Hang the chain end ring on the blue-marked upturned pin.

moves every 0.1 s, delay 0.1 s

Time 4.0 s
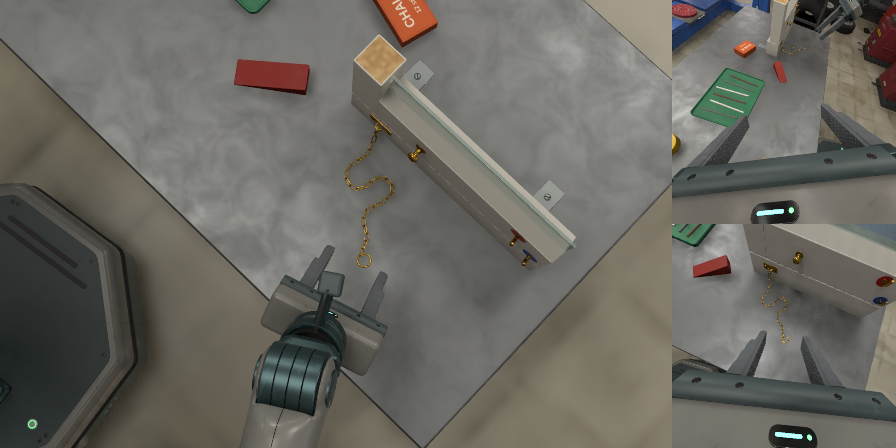C584 R505805271523585547589501455062e460729161 L411772380558566452463469413128e300772405

R504523506496496501500
R502512504
R500505501
hold
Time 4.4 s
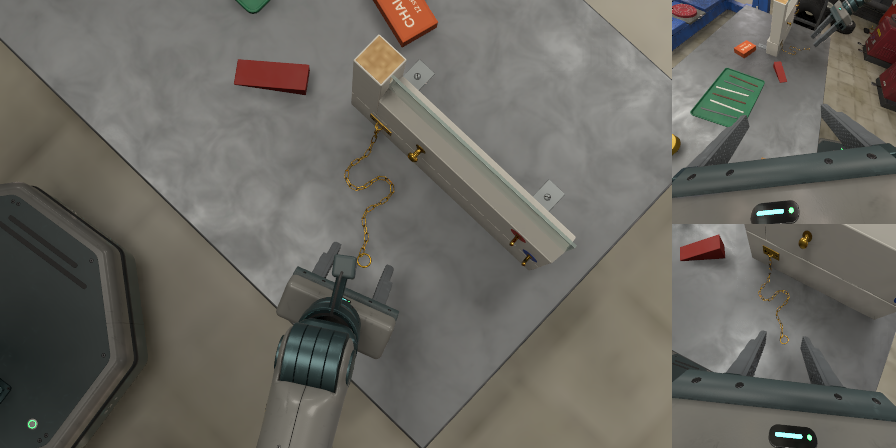C584 R506811272520587545591500459062e464731164 L411772380558565452463469413128e300772405

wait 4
R498498500
R497497500
hold
hold
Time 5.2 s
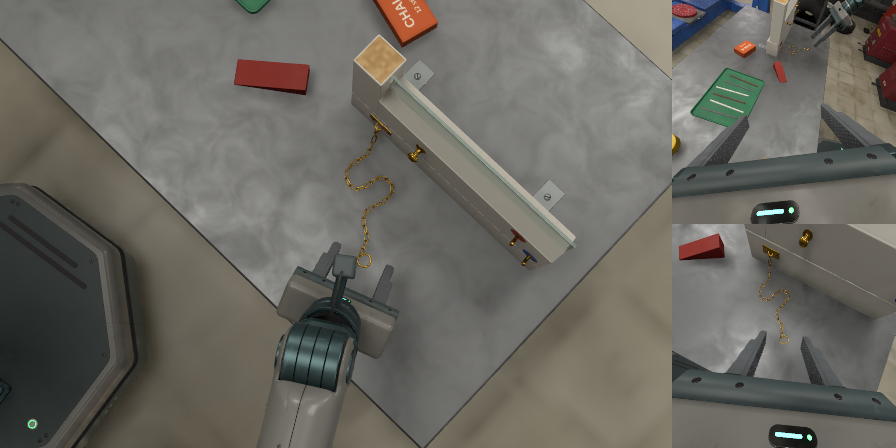C584 R506811272520587545591500459062e464731164 L411772380558565452463469413128e300772405

hold
hold
R502504504499500499472
R504510507
R505518510
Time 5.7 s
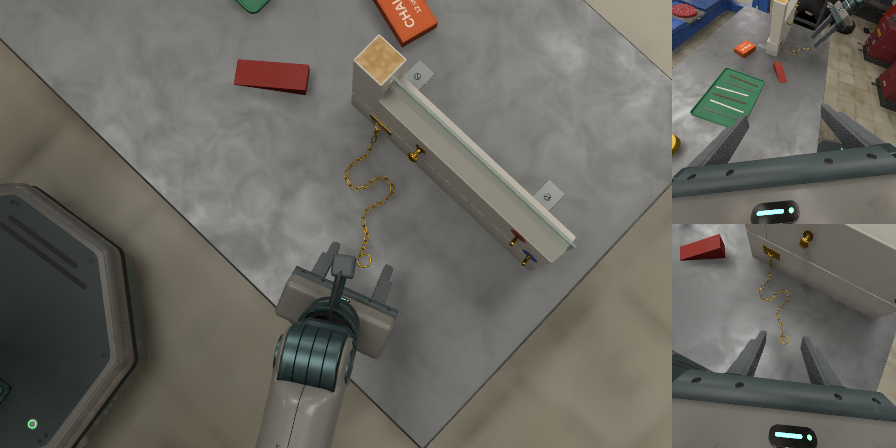C584 R506811272520587545591500458054e464731165 L411772380558565452463469413128e300772405

R505522509
R503521507
R502518503
R500512501
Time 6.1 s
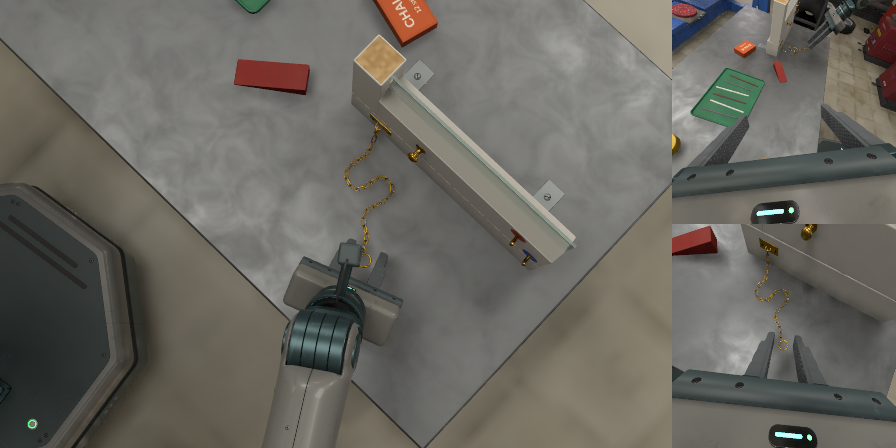C584 R508818275520588544591499459034e467734169 L411772380558566452463469413128e300772405

R499509500
hold
hold
hold
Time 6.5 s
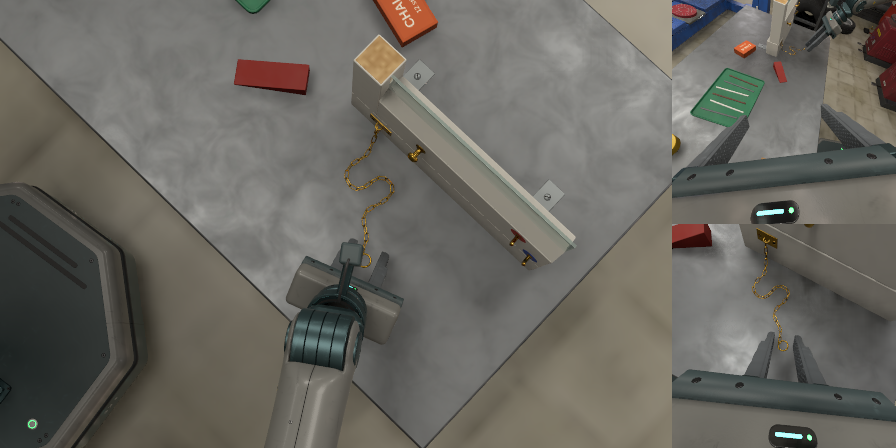C584 R509822276521587544591499458034e468735170 L411772380558565452463469413128e300772405

R499500500500500500482
hold
hold
hold
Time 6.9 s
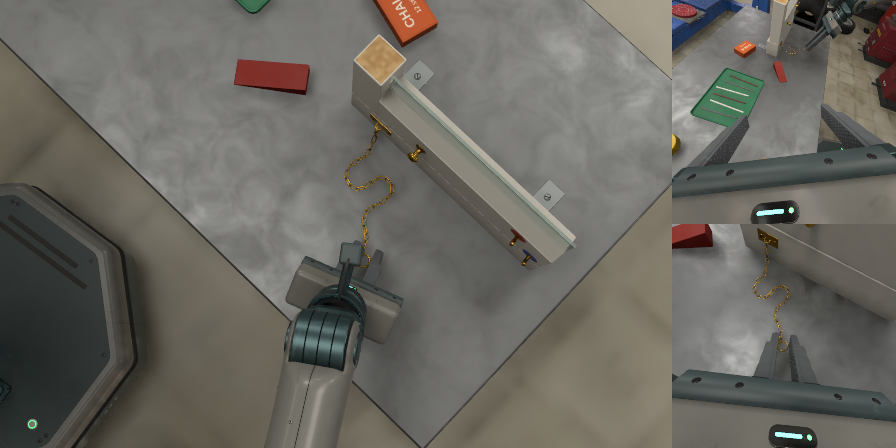C584 R508822276520587544591500459019e468735170 L411772380558565452463469413128e300772405

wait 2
R501492499501501499500
R503483498503503497500
R512470495508506494500
R520461492512509492500
R533457488515510490500
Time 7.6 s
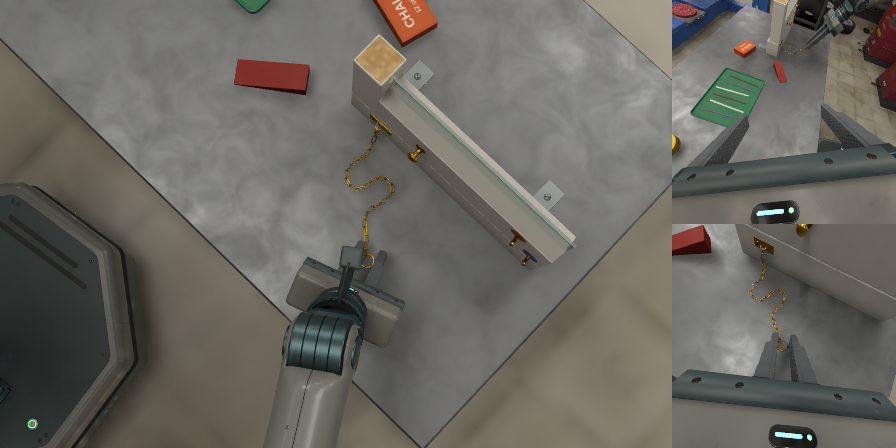C584 R511816275526584547589498455019e465732166 L411772380558565452463469413128e300772405

R542459486516511490500e482491478
R550463484517511489500
R555468484516511489500
R558472484516511489500
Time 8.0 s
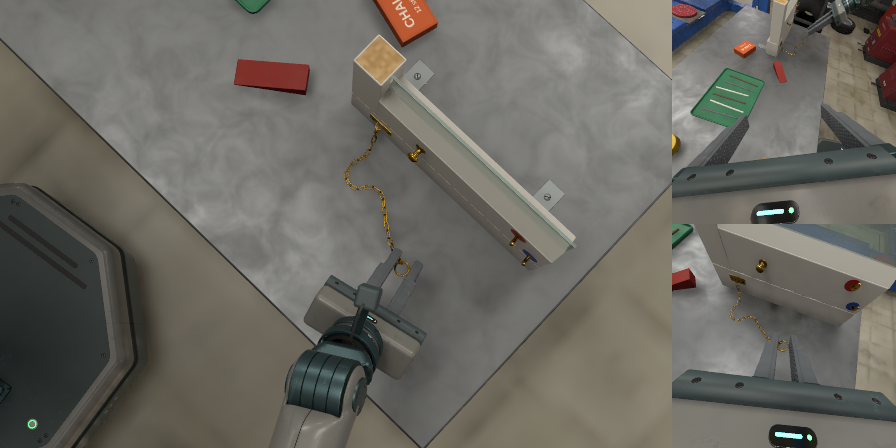C584 R525803270541571557583497444019e459729159 L411772380558565452463469413128e299772405

R558476485516511489500
R552481488515511490500
R543486491513509492500
R531490495510507493500
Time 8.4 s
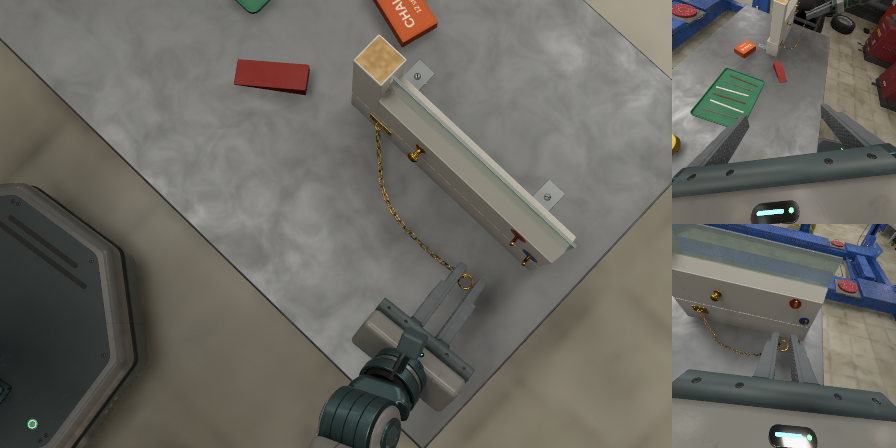C584 R542797266554557562576498435019e458730158 L411772380558565452463469413128e299772405

R521493498507505495500
R511496499
hold
R500498499
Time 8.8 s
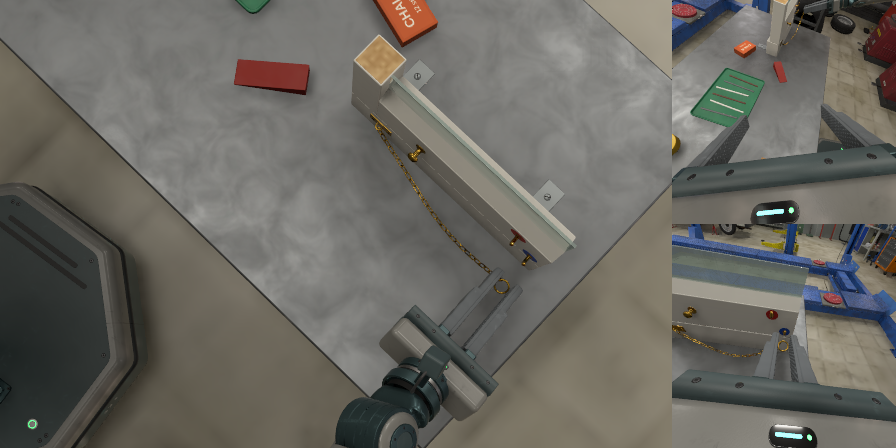C584 R551795264562547563571500430019e459735159 L411772380558566452463469413128e299772405

hold
hold
hold
R503498505
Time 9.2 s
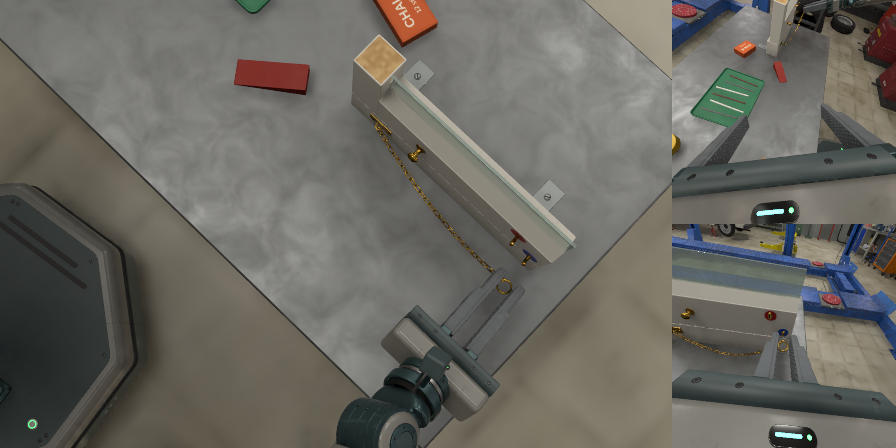C584 R551795264562547563571500430019e459735159 L411772380558565452463469413128e299772405

R508497510
R512496515500500499500
R513497516
R511498514
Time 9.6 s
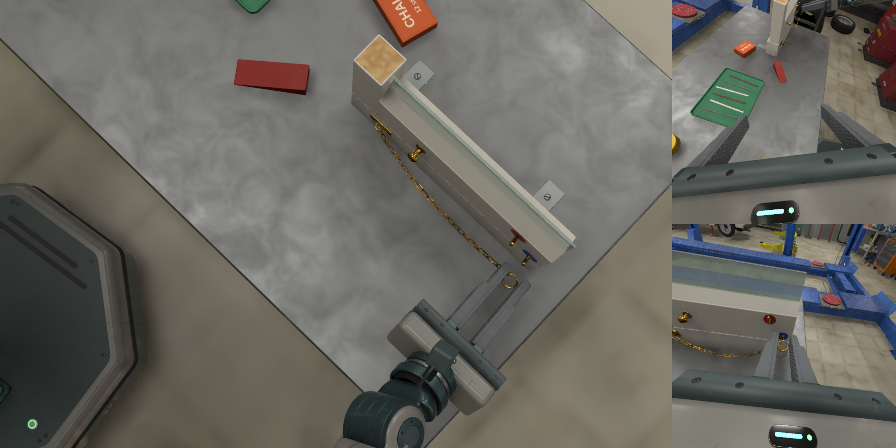C584 R554794267562547563571500430019e462735162 L411772380558565452463469413128e299772405

R508500510
R504504506
R502507503
R500509502
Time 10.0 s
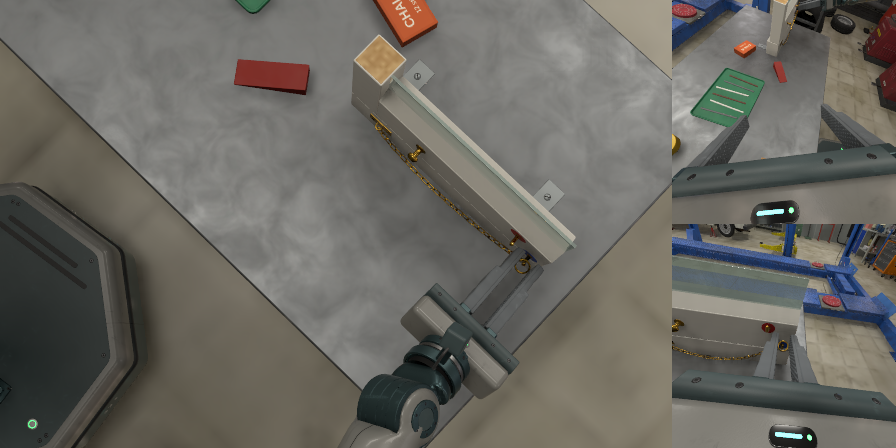C584 R557795271562547562571499430019e465736165 L411772380558565452463469413128e299772405

R499508501
R499506500
R499504500
hold
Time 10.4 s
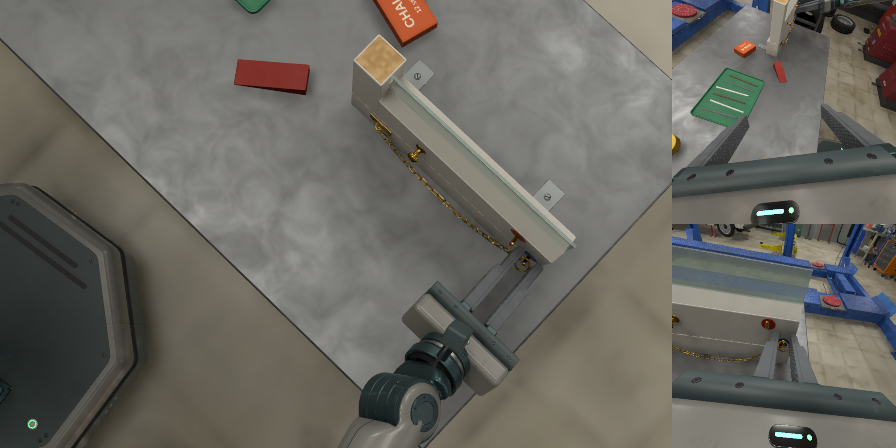C584 R557798271562547563571499430019e465737166 L411772380558565452463469413128e299772405

hold
hold
hold
hold
R499498499500500500510
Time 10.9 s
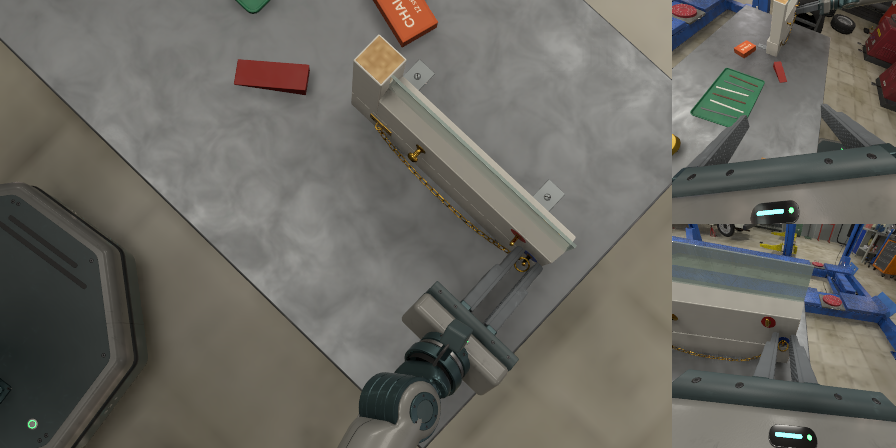C584 R557799271562547563571499430019e465737166 L411772380558565452463469413128e299772405

hold
hold
hold
R495495496
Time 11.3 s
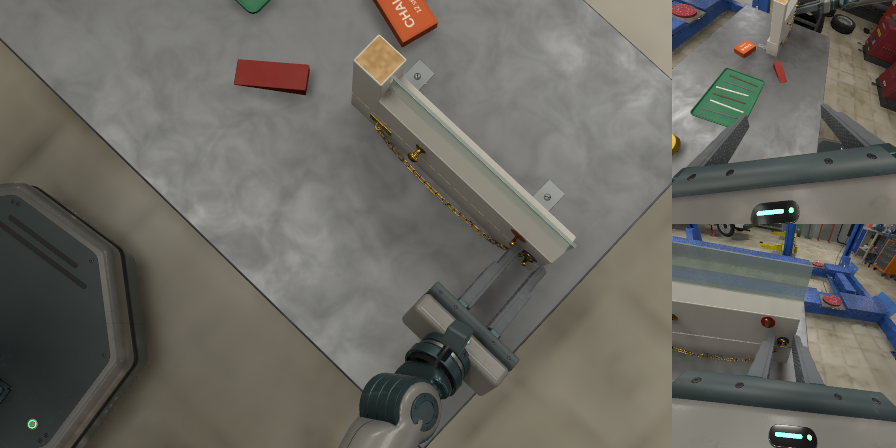C584 R557799271562547563571500430029e465737166 L411772380558565452463469413128e299772405

R488489489
R479481479
R469473470
R466469466
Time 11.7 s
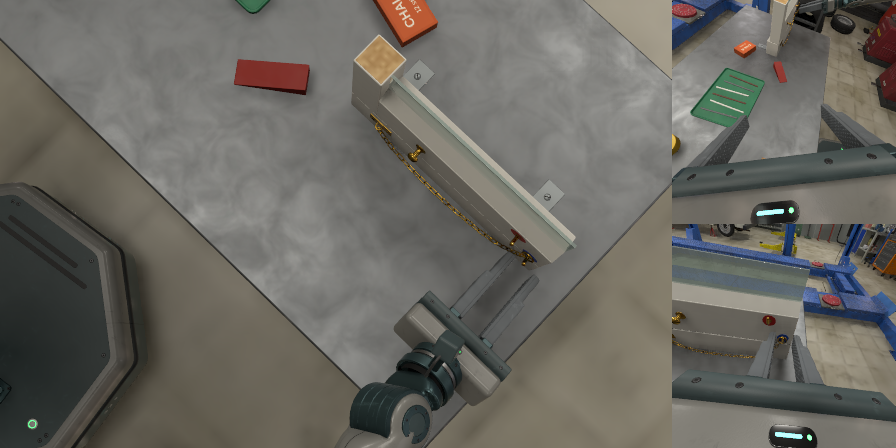C584 R554796267562547562571499429029e463736163 L411772380558565452463469413128e299772405

R468471468
R476478476500500500500
R486487487
hold
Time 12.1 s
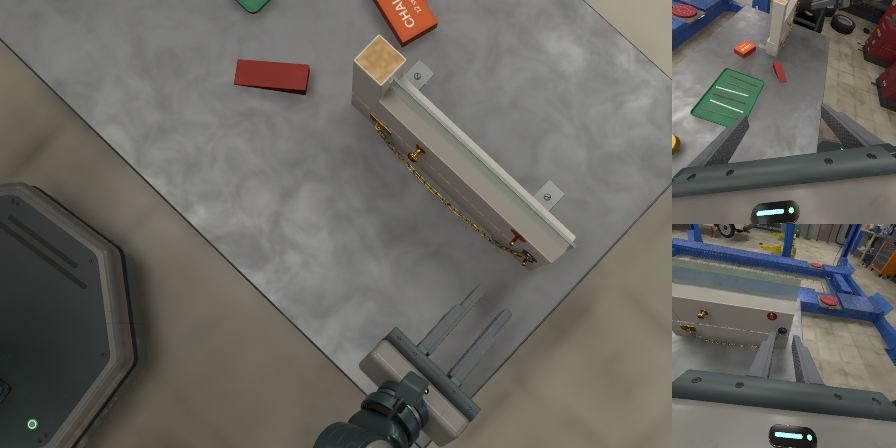C584 R544786257563547562571499429029e451730151 L411772380558565452463469413128e299772405

hold
hold
hold
hold
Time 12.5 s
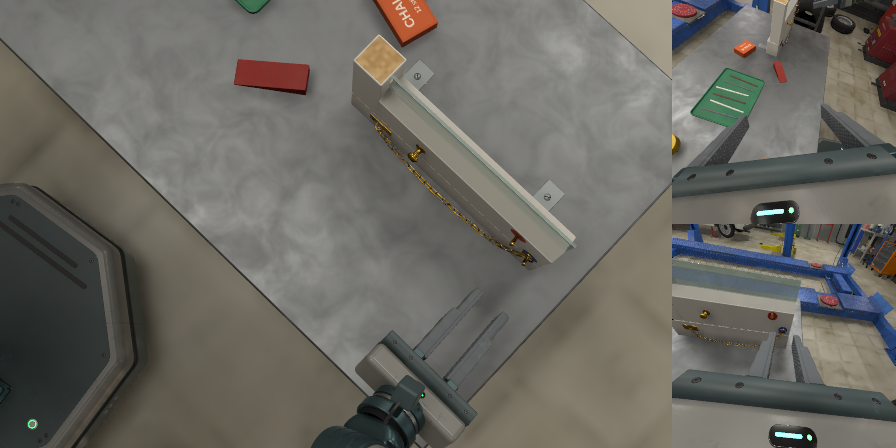C584 R543786257563547562571499429029e450729151 L411772380558565452463469413128e299772405

hold
hold
hold
hold
